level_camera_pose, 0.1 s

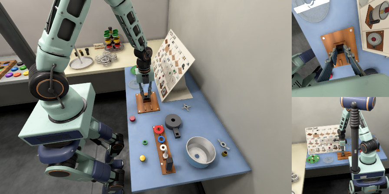R -29 586 611, 0 100 0, 99 0 14, 25. Base. Camera 1435, -4 70 71, 100 5 0
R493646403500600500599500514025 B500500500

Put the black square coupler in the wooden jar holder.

R493648403500600500599500514020
